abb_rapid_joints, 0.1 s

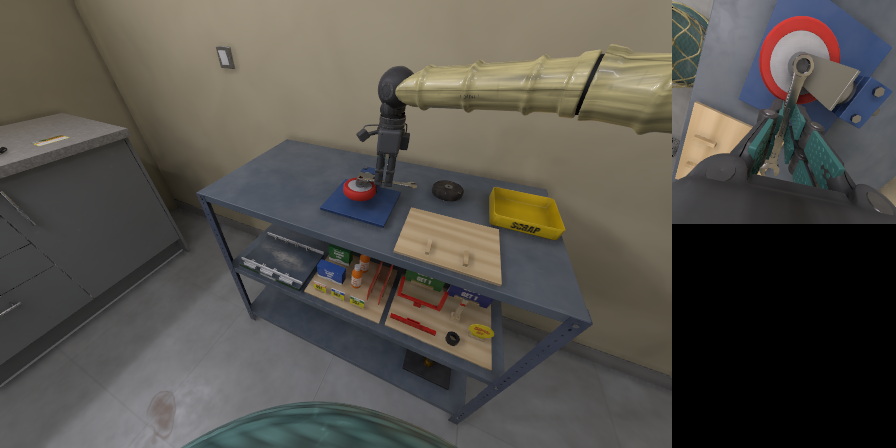R joints 120 16 69 85 120 82 -31, 769 77 116, -1 0 -100, 100 6 -1, 13. Torso joints 468. Camera 132 25 466, 73 23 -64, 30 -96 0
MoveAbsJ [120.0,15.7,69.1,85.4,120.2,81.9,-31.1], vmax, fine, tool0;
g_MoveTo 12.8;
Set_torso [467.5];

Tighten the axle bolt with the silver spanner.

MoveAbsJ [119.9,15.8,69.1,85.4,120.2,81.8,-31.1], vmax, fine, tool0;
g_MoveTo 0.0;
